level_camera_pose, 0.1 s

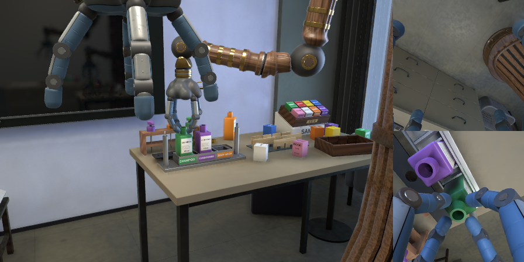R -47 271 1171, 0 100 0, -77 0 -64, 38, tips 0 -29 179, 29 0 179, 0 29 178, -29 0 179. L -86 59 467, 0 100 0, -25 0 97, 195, tips 0 110 179, 110 0 179, 0 -110 179, -110 0 179. Base. Camera 418, 0 24 97, 100 0 0
R488568543500600500423500436038t500500500i500500500m500500500r500500500 L479515367500600500475500597195t500500500i500500500m500500500r500500500 B500500500

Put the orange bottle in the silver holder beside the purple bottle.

R488566543500600500423500436038
